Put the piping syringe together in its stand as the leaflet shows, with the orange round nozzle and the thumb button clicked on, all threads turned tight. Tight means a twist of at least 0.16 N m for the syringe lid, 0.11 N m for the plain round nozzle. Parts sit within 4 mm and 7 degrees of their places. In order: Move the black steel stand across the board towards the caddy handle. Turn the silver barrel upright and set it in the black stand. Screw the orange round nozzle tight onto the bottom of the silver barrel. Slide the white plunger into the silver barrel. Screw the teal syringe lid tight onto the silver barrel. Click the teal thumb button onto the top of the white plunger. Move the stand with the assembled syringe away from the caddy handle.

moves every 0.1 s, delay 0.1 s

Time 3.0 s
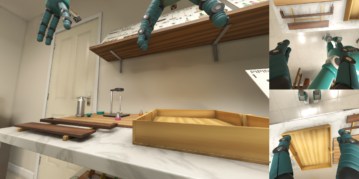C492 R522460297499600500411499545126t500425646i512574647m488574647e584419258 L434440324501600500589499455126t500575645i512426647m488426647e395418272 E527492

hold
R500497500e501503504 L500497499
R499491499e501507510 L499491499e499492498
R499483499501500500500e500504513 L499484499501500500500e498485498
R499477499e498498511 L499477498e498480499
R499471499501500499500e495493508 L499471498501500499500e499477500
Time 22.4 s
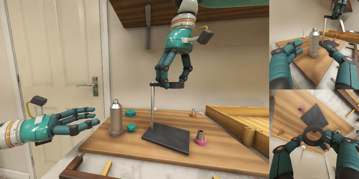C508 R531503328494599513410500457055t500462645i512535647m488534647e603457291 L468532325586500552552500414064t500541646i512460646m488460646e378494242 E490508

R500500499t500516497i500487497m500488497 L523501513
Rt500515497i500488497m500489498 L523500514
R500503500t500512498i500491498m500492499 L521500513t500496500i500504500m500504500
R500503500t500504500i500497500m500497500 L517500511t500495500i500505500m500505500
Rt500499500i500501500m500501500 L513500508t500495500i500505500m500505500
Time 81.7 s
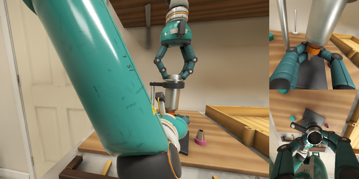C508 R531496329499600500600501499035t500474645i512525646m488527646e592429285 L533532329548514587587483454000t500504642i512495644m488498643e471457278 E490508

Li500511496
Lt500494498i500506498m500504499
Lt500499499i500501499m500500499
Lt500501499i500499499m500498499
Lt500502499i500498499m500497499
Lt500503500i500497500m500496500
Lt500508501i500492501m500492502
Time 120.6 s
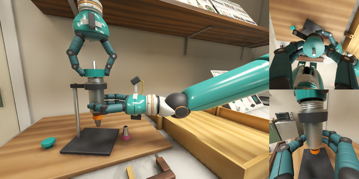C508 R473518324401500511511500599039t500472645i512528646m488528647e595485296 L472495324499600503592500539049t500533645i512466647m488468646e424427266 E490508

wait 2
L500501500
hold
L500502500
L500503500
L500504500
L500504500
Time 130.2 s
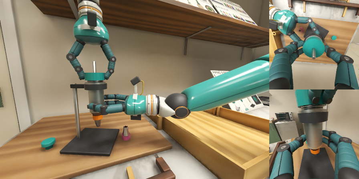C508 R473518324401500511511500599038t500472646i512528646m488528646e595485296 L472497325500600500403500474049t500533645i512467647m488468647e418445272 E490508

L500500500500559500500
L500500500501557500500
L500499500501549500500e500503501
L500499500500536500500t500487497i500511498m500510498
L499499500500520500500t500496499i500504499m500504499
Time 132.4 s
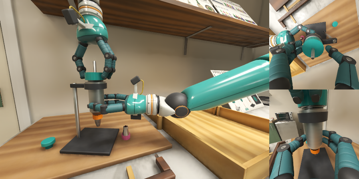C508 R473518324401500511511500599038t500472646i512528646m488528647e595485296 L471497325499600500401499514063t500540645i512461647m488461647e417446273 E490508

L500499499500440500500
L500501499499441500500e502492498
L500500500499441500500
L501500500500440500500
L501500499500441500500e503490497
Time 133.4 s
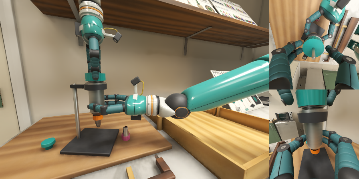C508 R473518324401500511511500599038t500472646i512528646m488528647e595485296 L472497324499600500550500413063t500540645i512461647m488461647e420437270 E490508

L501500501500441500500
L501500501500441500500
L500500500499442500500t500496500i500504500m500504500e506489496
L500500500500452501500t500495500i500505500m500505500
L500500500500464501500t500495500i500505500m500505500
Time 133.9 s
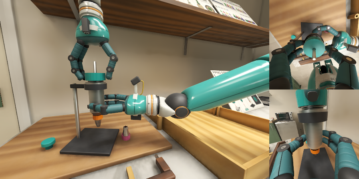C508 R473518324401500511511500599038t500472646i512528646m488528647e595485296 L472497325500600500600500506062t500540646i512461647m488461647e423432268 E490508

L500500500500480500500t500495500i500505500m500505500
Lt500495500i500505500m500505500
L500500500t500501500i500501500m500505500
L500500500500502500500t500499500m500501500
L500500500500514500500t500492498i500506499m500504499
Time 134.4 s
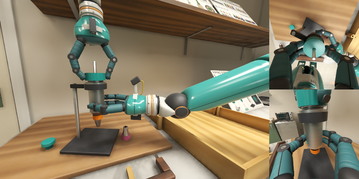C508 R473518324401500511511500599038t500472646i512528646m488528647e595485296 L472497325500600500592500539052t500536646i512466647m488467647e424430267 E490508

L500500500500528500500t500485497i500511498m500509498
L500500500500543500500t500481495i500514497m500513497e496506502
L500500500500554499500t500483496
L500500499501558499500t500483496i500515497m500513497
L500499500501559499500e494509502
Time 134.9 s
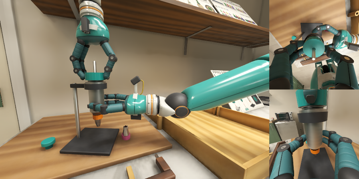C508 R473518324401500511511500599038t500472646i512528646m488528647e595485296 L472497325499600500598500480049t500533645i512467647m488468646e422433269 E490508

L500499500500560500500
L500500499500560500500
L499501499500559499500e495509503
L499499500500560499500
L499499500500560500500
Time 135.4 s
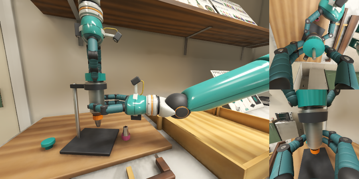C508 R473518324401500511511500599038t500472646i512528646m488528647e595485296 L472498324500600500525500403049t500533645i512467647m488468646e419439270 E490508

L500499500500559500500e498507502
L500500500500559500500
L500499500500560500500
L499500500500560500500e498507502
L499500500500559500500
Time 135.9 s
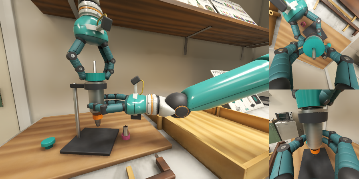C508 R473518324401500511511500599038t500472646i512527646m488528647e595485296 L472497324499600500423500436049t500533645i512467647m488468646e418444272 E490508

L499499500500560500500
L499499500500560500500e500507502
L500499500500559500500
L499500500500557500500e501504502
L499501500500548500500
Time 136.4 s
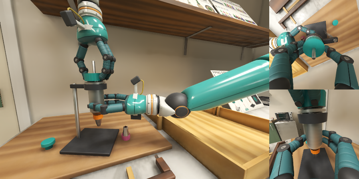C508 R473518324401500511511499599038t500472646i512527646m488528647e595485296 L472498325500600500409500541048t500533645i512467647m488468646e417448273 E490508

L499499500500536500500t500487497i500511498m500510498
L499499500500520501500t500496499i500504499m500503499
Lt500501500i500499500m500499500
L499499500500501500500t500502500i500498500m500498500
Lt500503500i500497500m500497500
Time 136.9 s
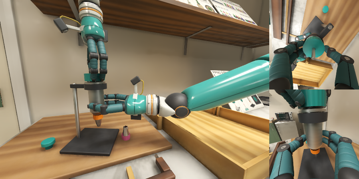C508 R473518324401500511511500599038t500472646i512528646m488528647e595485296 L472498325500600500444500583051t500534645i512466647m488467646e417449274 E490508

Lt500504500i500496500m500496500
Lt500505500i500496500m500494500
Lm500496500
hold
hold
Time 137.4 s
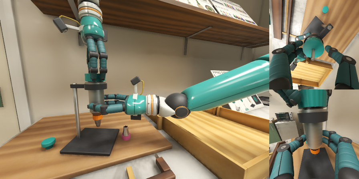C508 R473518324401500511511500599038t500472646i512528646m488528647e595485296 L472498325500600500444500583062t500540645i512461647m488461646e417449274 E490508

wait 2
Rt500518494i500487497m500486496 L500500500500487500500
Rt500521492i500485496m500484495 L500500500500473500500
Rt500522492m500483495 L500500500500461500500e500494498
Ri500484496 L500500499500451500500
Rt500521493 L500500499499447500500
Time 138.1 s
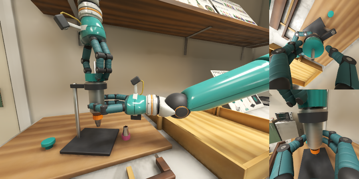C508 R473518324401500511511500599038t500473645i512528646m488528646e595485296 L472498325500600500418500558063t500540645i512461647m488460646e417448273 E490508

L499500499499446500500e501493498
L500500500500446500500
L500500499500446500500
L500501499499446500500e501492498
L500499499499446500500
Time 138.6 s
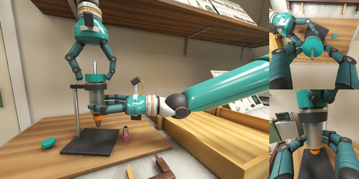C508 R473518324401500511511500599038t500473645i512528646m488528646e595485296 L471498324500600500408500461063t500540645i512461647m488460646e417445272 E490508

L501500499500446500500
L500500499500446500500e502491497
L501500500499446500500
L501500500499446500500
L501501500499446500500e503492498
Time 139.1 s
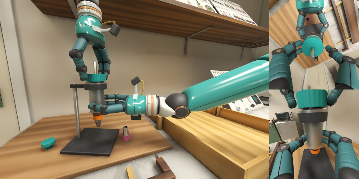C508 R473518324401500511511500599038t500473645i512528646m488527646e595485296 L472498324500600500484500401063t500540645i512461647m488460646e418441271 E490508

L501499500500446500500
L501500500500446501500
L500500500500446501500e505490497
L500500500500446500500
L501500500500446500500e505489496
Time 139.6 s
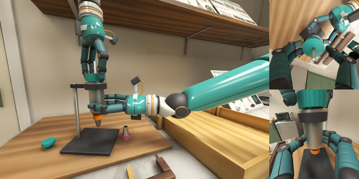C508 R473518324401500511511500599038t500473645i512527646m488527646e595485296 L472498324499600500576501435063t500540645i512461647m488460646e420436270 E490508

L500500501499446500500
L500500501499448500500t500496500i500504500m500504500
L500500500500456500500t500495500i500505500m500505500e505491497
L500500500500467500500t500495500i500505500m500505500
L501500500500482500500t500495500i500505500m500505500
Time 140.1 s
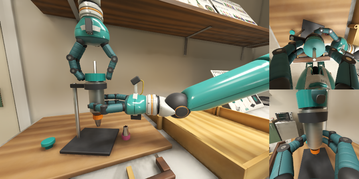C508 R473518324401500511511500599038t500473645i512527646m488527646e595485296 L472498324500600500597500524058t500538645i512463647m488463646e423431268 E490508

L500500500t500500501i500505500m500505500
L500500500500499500500t500501500i500501500m500505500
L499500500500502500500m500501500
L500500500500513500500t500491498i500506499m500504499
L500500500500526500500t500482496i500512497m500510498
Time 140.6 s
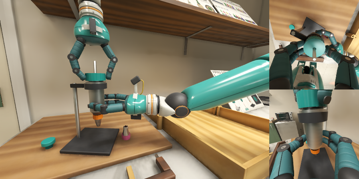C508 R473518324401500511511500599038t500473645i512528646m488528646e595485296 L472497324500600500592500539053t500538646i512467647m488468647e423430268 E490508

L500500500500540500500t500477494i500517496m500515497e497506502
L500500500500550500500i500517496
L500500500501554500500t500479495i500518496m500516497
L500500500500556499500e495509503
L500499500500556499500
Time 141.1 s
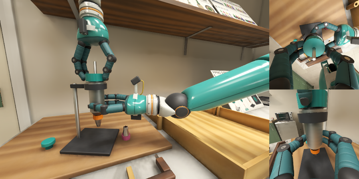C508 R473518324401500511511500599038t500473645i512528646m488527646e595485296 L472498324499600500593501464048t500534645i512467647m488469646e421434269 E490508

L500500499500555500500
L500500499501555499500e495508502
L500500499500556499500
L500500500500556500500
L500500500500555500500e498508503
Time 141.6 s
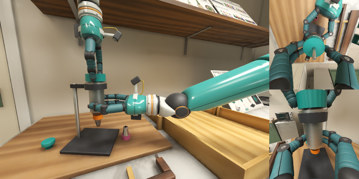C508 R473518324401500511511500599038t500473645i512527646m488527646e595485296 L472498324500600501515501401048t500533645i512467647m488469647e419439270 E490508

L500500499500555500500
L500500499500556500500
L500500499499556500500e499507502
L499500499499556500500
L499500499500555500500
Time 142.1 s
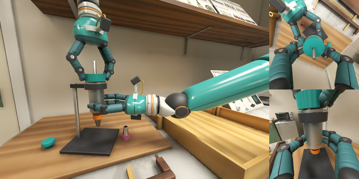C508 R473518324401500511511500599038t500473645i512527646m488527646e595485296 L472498325500600501422500437048t500533645i512467647m488468647e418444272 E490508

L499500499500555500500e499506502
L499500499500556501500
L499500499500556501500
L499500499500556500500e499505502
L498500499500554500500
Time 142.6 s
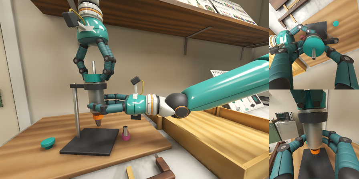C508 R473518324401500511511499599038t500473645i512527646m488527646e595485296 L472498325500600501407500536048t500533645i512467647m488468647e417448273 E490508

L498500499500545501500
L498500499500535501500
L498500500500524501500
L498500500500517501500e501499499
L498500500500515500500
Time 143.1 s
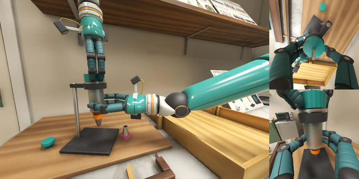C508 R473518324401500511511500599038t500473645i512527646m488527646e595485296 L472498325500600501457500590048t500533645i512467647m488468647e417450274 E490508

L498500500500515500500
L498500500500514501500
L498500500500514501500
L498500500500514501500
L497500500500514500500
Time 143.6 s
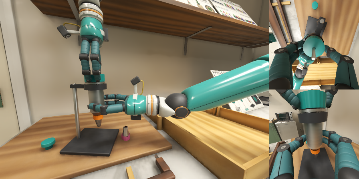C508 R473518324401500511511500599038t500473645i512527646m488527646e595485296 L472499325500600501484500599048t500533645i512467647m488468647e417451274 E490508

L497500500500514500500
L498500500500514501500
L498500500500514501500
L497500500500514501500e500498500
L497500500500514500500
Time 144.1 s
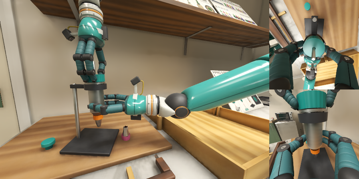C508 R473518324401500511511500599038t500473645i512527646m488527646e595485296 L472499325500600500511500599048t500533645i512467647m488468647e417453275 E490508

L498500501500513500500
L498500501500508501500
L498500501500503501500
hold
Li500519496m500517496
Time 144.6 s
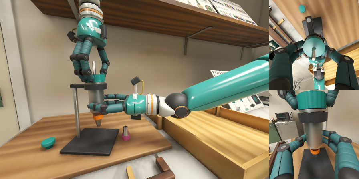C508 R473518324401500511511500599038t500473645i512527646m488527646e595485296 L472498325500600500530500595048t500533645i512467647m488468647e417453275 E490508

hold
L497500500500504500500
L497500500500508500500
L498500500500510501500
L498500500500510501500
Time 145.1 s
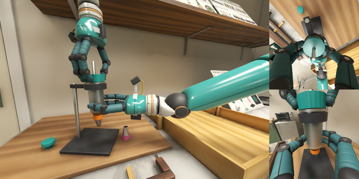C508 R473518324401500511511500599038t500473645i512527646m488527646e595485296 L472498324500600500538500592048t500533645i512467647m488469647e417453275 E490508

L498500501500510500500
L497500500500511500500
L498500500500511501500
L498500500500510501500e500497499
L498500500500510500500
